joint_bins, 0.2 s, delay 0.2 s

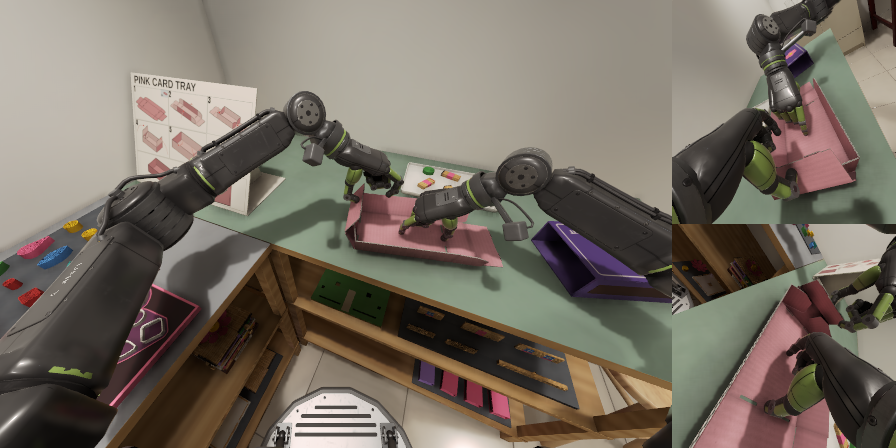R joints 71 62 -62 110 96 -68 -37, 457 -207 815, 19 -6 -98, 20 98 -3, 55, tips 15 0 124, 12 96 124, 6 43 73, -10 41 65, -21 39 59. L joints 85 15 -67 77 105 -68 -32, 493 -84 892, -1 -19 -98, 1 98 -19, 37, tips 16 -10 112, 15 -81 111, 6 -44 74, -10 -40 66, -22 -39 59. Torso joints 233. Base. Head 0 45. Camera 102 -1 1204, 71 0 -71, 0 -100 0

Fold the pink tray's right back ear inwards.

138 127 133 126 132 117 144 150 128 128 128 128 128 128 128 128 128 128 128 128 128 128 128 135 119 126 120 129 118 125 104 127 128 129 128 126 131 128 128 128 128 128 128 128 128 128 128 128 128 128 128 128
